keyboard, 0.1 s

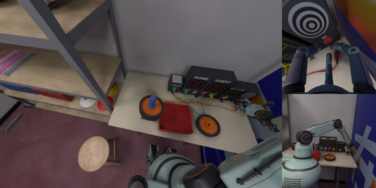R 800 674 318, 23 60 77, 34 69 -64, 27, tips 0 -22 147, 19 11 147, -18 11 147. Base. Camera 1506, 0 86 52, 100 0 0

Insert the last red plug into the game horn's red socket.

> a1 r1 s2 k1 q2 l3 z2
